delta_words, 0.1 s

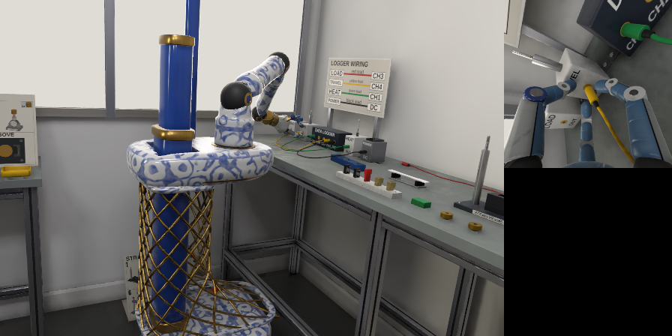R 257 292 2085, 84 34 42, -31 94 -15, 34, tips 0 -29 147, 21 8 145, -22 9 144. Base. Camera 1190, 2 23 97, 100 -7 0

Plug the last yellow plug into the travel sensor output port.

R left 1 down 4 near 1 tipaway 0 close 5t500506500i494500502m504501503 B500500500
